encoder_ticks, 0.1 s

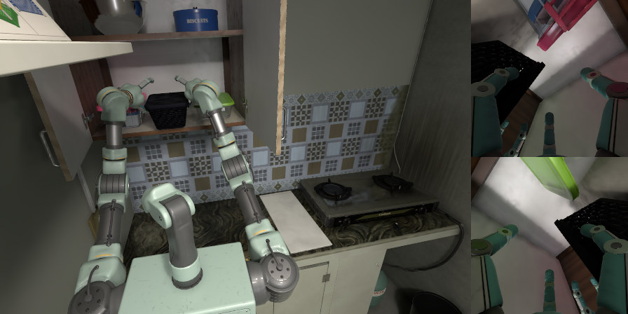R joints 109 -6 -15 54 41 -87 -69, 718 -35 1687, 96 26 -7, -27 92 -27, 110, tips 0 -63 146, 55 31 147, -54 32 146. L joints 106 5 -12 63 49 -96 -70, 710 159 1687, 98 -20 -7, 21 94 26, 109, tips 0 63 147, 54 -31 147, -54 -31 146. Torso joints 488. Base. Camera -366 -65 1864, 89 -13 -43, -16 -99 -4
3287,1979,1879,2661,2515,1054,1263,110,0,-63,146,55,31,147,-54,32,146,3255,2106,1907,2763,2610,961,1246,109,0,63,147,54,-31,147,-54,-31,146,488,0,0,2048

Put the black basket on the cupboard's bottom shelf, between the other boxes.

3310,1976,1862,2535,2496,1185,1209,113,0,-63,146,51,44,146,-55,32,146,3264,2102,1892,2667,2583,1074,1196,112,0,63,146,50,-44,146,-54,-31,146,489,0,0,2048
